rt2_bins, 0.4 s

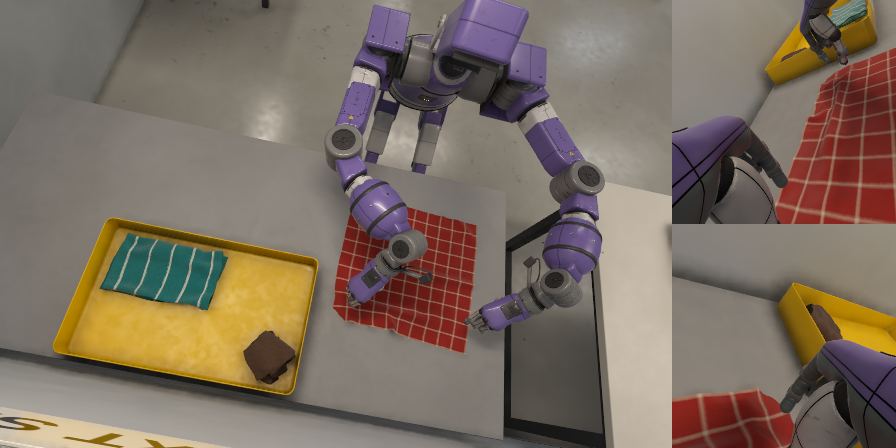R 707 -94 865, -1 0 -100, 76 -65 -1, 24, tips 15 20 124, 15 73 125, 6 44 75, -10 40 66. L 699 208 880, 9 -11 -99, -59 80 -14, 25, tips 15 -19 125, 15 -75 125, 7 -44 75, -10 -40 66. Base. Camera 939 -240 1882, -38 4 -93, -20 97 12

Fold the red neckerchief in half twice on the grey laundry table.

0 134 121 112 128 128 130 193 128 128 128 128 128 128 128 128 128 128 128 128 128 128 128 128 128 128 189 128 128 128 128 128 128 128 128 128 128 128 128 128 128 128
